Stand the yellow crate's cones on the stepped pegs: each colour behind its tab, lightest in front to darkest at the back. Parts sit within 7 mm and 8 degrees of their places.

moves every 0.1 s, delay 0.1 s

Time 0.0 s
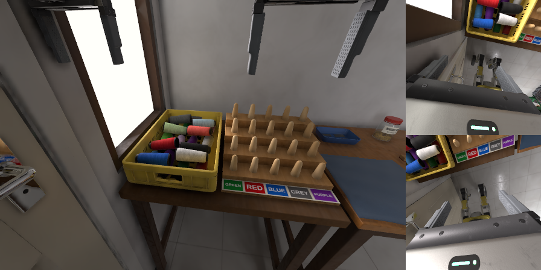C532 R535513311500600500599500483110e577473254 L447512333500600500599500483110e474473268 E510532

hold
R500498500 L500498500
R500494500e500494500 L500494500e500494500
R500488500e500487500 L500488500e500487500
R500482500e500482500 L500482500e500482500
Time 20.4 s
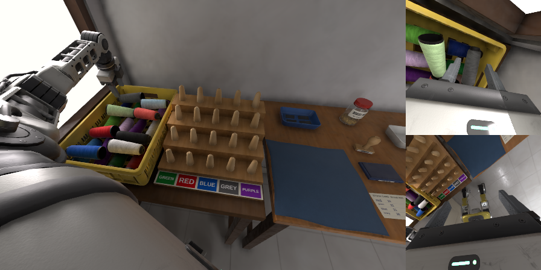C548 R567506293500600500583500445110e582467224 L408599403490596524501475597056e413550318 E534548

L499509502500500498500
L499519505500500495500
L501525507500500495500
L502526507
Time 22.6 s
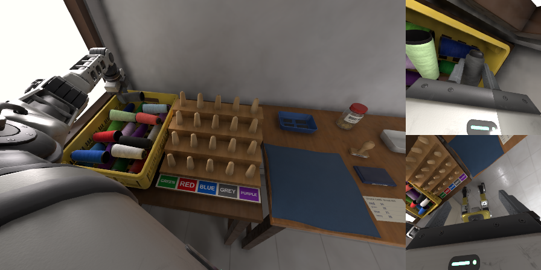C548 R567505293500600500583500445110e582467224 L409612407496597524499476597040e421554322 E534548

R500482500e501480500 L500482500e501479501
R501488500e502482499 L500488500e502482501
L500495500
R500500500
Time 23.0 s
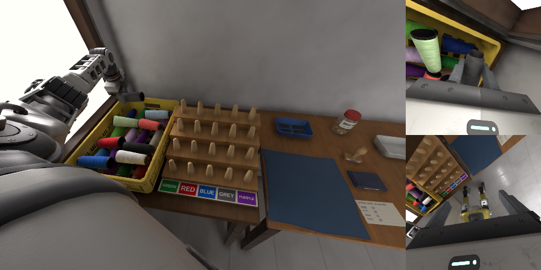C548 R567506293500600500583500445110e582467224 L409613407496597524499476597040e422554323 E534548

hold
hold
hold
L505485498500501500500
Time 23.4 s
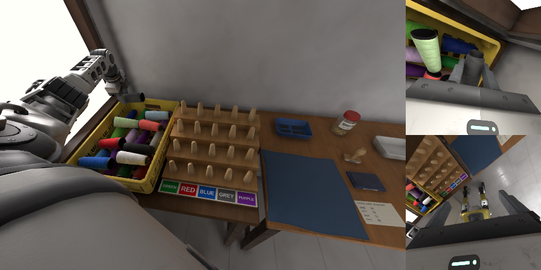C548 R567507293500600500583500445110e582467224 L409613407496597524499476597040e422554323 E534548

L513471497500503500500
L527466491500509502500
L541469486501516503500
L550474483504521502500
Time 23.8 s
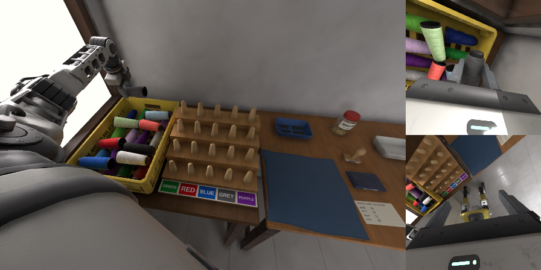C548 R567507293500600500583500445110e582467224 L418601404496597525509475596040e416553320 E534548

L554479481506523500500
L556484480510525499500
L556487481513526499500
R500500500 L556488481516525498500
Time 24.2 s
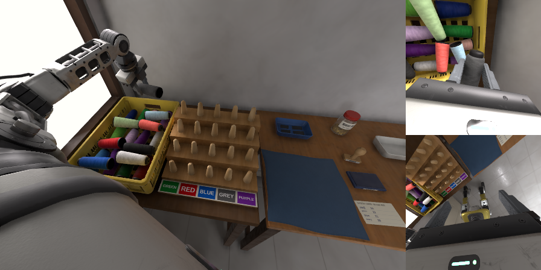C548 R567507293500600500583500445110e582467224 L441593396505593537543464583040e407551313 E534548

L556488481518524498500e484485488
L555489481519523498500e489486492
L554489482521522499500
L554490481522521500500
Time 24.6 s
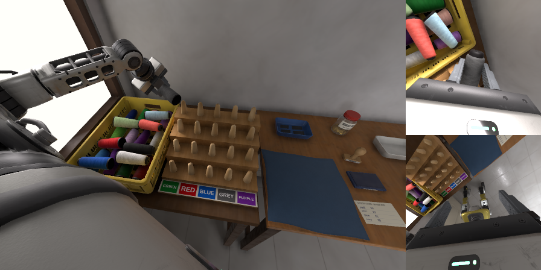C548 R567507293500600500583500445110e582467224 L465588388523580556566445551040e401545308 E534548

L554490480523519500500
L553491479524518501500
L552491478525518503500
L552490478528517504500
